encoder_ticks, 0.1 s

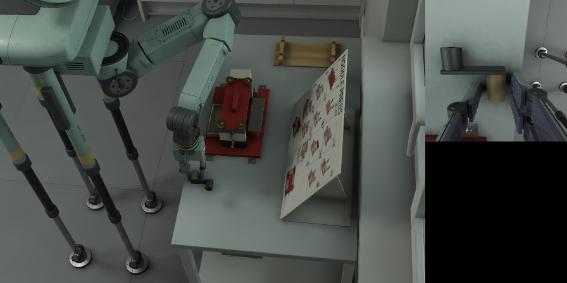R joints -33 107 90 141 79 77 -18, 469 -188 22, 0 0 -100, -100 -4 0, 36. Torso joints 619. Base. Camera 840 -1179 1560, -17 57 -80, 98 15 -11
1669,3270,3073,3647,2942,2921,1841,36,619,0,0,2048

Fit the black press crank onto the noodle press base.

1670,3269,3077,3649,2947,2919,1837,36,619,0,0,2048
